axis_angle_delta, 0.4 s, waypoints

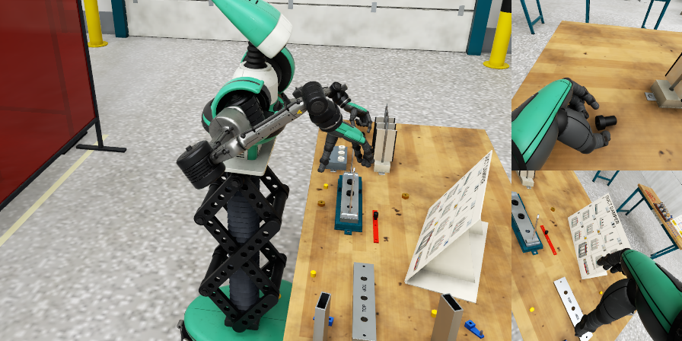R 313 -429 382, -2 -1 -100, 82 57 -2, 96, tips 15 -12 123, 21 106 124, 4 106 125, -13 107 122, -28 104 102. L 388 562 32, 18 -63 -76, -95 -30 1, 25, tips 15 -19 124, 15 -75 125, 7 -43 74, -10 -40 66, -22 -39 60. Base. Camera 310 -1621 1012, -16 86 -49, 98 18 0

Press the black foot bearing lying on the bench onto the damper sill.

right position: 0.0 0.0 0.0; thumb: 0.0 0.0 0.0; index: 0.0 0.0 0.0; middle: 0.0 0.0 0.0; ring: 0.0 0.0 0.0; little: 0.0 0.0 0.0
left position: 0.0 0.0 -1.3; rotation: 0.91 0.26 0.33 0.1; gripper: 2.5; thumb: 0.0 0.0 0.0; index: 0.0 0.0 0.0; middle: 0.0 0.0 0.0; ring: 0.0 0.0 0.0; little: 0.0 0.0 -0.1
base: 0.0 0.0 0.0
